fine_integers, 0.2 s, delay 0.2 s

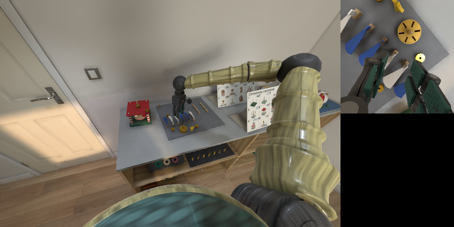R 675 -297 940, 0 0 -100, -47 88 0, 40. Base. Head -21 42. Camera 129 -30 1488, 69 -26 -68, -35 -94 0
67465,-29654,93990,7540,-30472,-17,4007,0,0,0,-3587,7410

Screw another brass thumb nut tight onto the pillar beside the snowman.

64218,-35675,92171,16700,-26510,-50,4009,0,1,0,-3586,7409
